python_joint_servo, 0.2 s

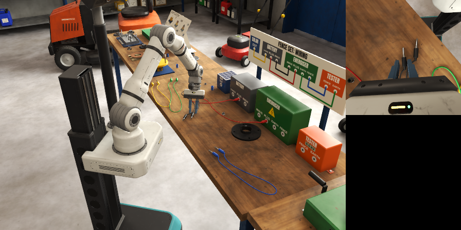R joints -66 39 103 -12 61 162, 280 399 877, 2 -42 -91, -100 -5 0, 22. Torso joints 495. Base. Camera 608 -1095 1801, -24 82 -53, 96 26 -5
arm.servo_j([-1.157, 0.688, 1.798, -0.214, 1.063, 2.822])
arm.gripper.move(0.022)
torso.move(0.495)
base.move(0.000, 0.000, 0.000)

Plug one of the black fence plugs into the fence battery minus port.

arm.servo_j([-1.145, 0.699, 1.795, -0.221, 1.054, 2.816])
